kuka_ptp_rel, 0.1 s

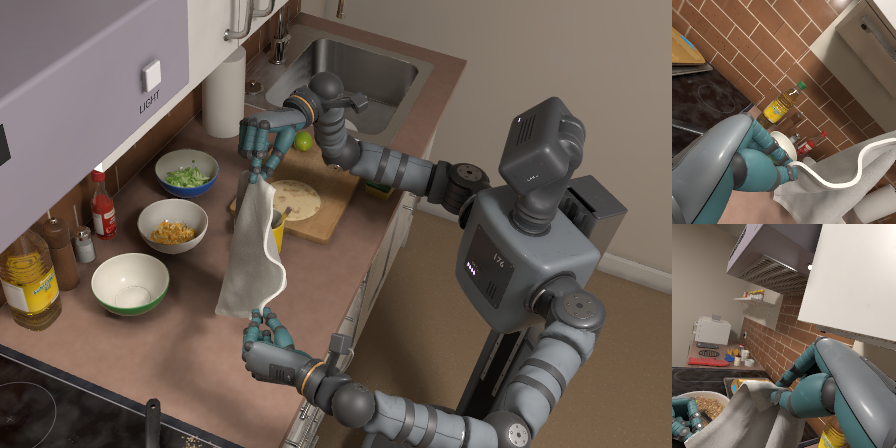R joints 91 39 -31 88 68 -70 34, 552 -134 414, 49 56 -67, 77 7 63, 0, tips 15 39 125, 16 54 126, 6 45 63, -10 43 56, -22 42 50. L joints 79 33 -59 66 128 -45 32, 588 11 245, -20 -97 -16, -98 20 3, 0, tips 16 -38 126, 16 -53 126, 6 -45 63, -10 -43 56, -22 -42 51. Torso joints 700. Camera 868 664 1116, -38 -63 -68, -90 41 12

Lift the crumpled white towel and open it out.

R: PTP_REL {A1 -1.24, A2 1.30, A3 0.68, A4 2.37, A5 -0.28, A6 -0.61, A7 3.52}
R: GRIP(0.4)
L: PTP_REL {A1 2.23, A2 -0.41, A3 0.30, A4 -2.03, A5 -1.37, A6 -1.56, A7 -1.94}
